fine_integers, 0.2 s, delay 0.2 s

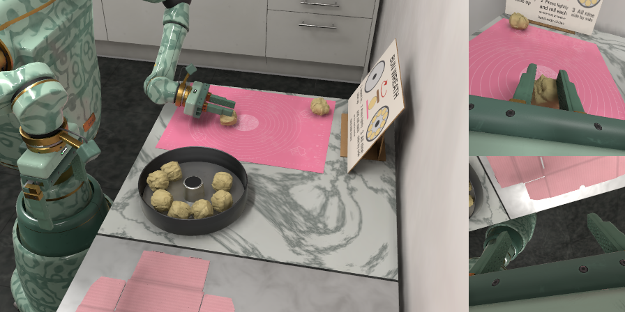R 342 -418 308, 0 0 -100, 0 -100 0, 110. L 444 262 49, 97 9 -21, 9 -100 0, 30. Base. Camera 795 -999 964, -20 74 -64, 97 26 0
34167,-41792,30807,-31375,9,-59,11000,44448,26181,4884,-24015,-1124,-19351,3012,0,0,0

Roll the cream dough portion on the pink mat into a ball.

34215,-41798,30786,-31381,10,-49,11000,52626,27811,4088,-24017,-1146,-19311,3002,5,-5,2
